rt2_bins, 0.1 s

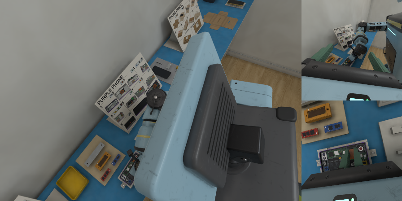R 429 91 876, 51 -9 -86, -19 -98 -1, 13. L 339 328 1188, 29 -94 -16, -95 -26 -15, 110. Base. Camera 218 132 1760, 26 -43 -87, -92 -37 -10

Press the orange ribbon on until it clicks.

0 128 128 130 128 128 128 224 128 128 128 128 128 128 0 128 128 128
